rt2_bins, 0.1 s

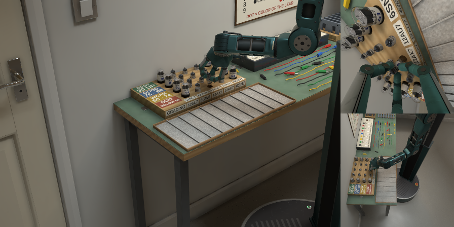R 344 -272 83, 25 -41 -88, 51 83 -24, 16, tips 0 -18 152, 11 6 150, -16 9 152. Base. Camera 588 1357 859, -4 -87 -49, -100 8 -4

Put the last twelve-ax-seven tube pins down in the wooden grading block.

0 128 128 128 128 128 128 252 128 128 128 128 128 128 128 128 128 128 128 128
